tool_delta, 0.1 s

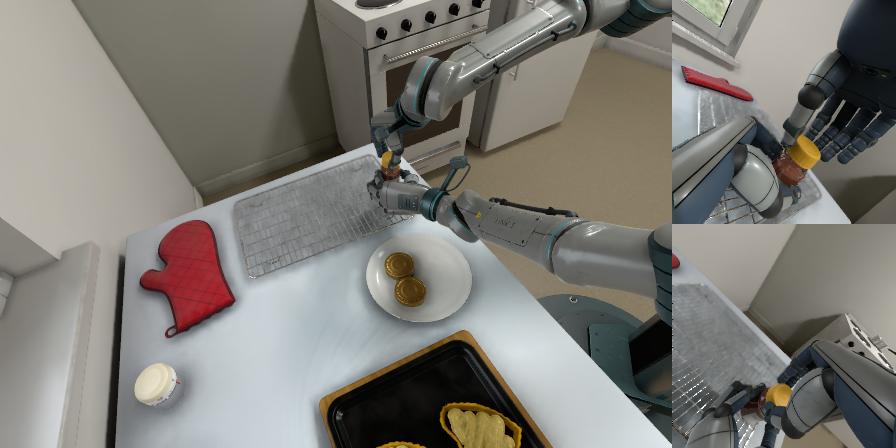R 39 448 565, -1 100 5, -47 -5 88, 31, tips 21 22 122, 19 66 123, 4 70 123, -13 61 120, -28 64 108. L 38 498 568, -13 28 95, 99 6 12, 33, tips 12 -18 122, 16 -66 123, 3 -67 123, -13 -68 119, -28 -63 108. Camera 1352, -12 75 65, 99 15 0

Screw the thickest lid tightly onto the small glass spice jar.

R499499500503502483525t496487500i499517500m501514500r500518500l500516499 L500500500500500500485t508451477i503527491m501515494r501505499l500500500
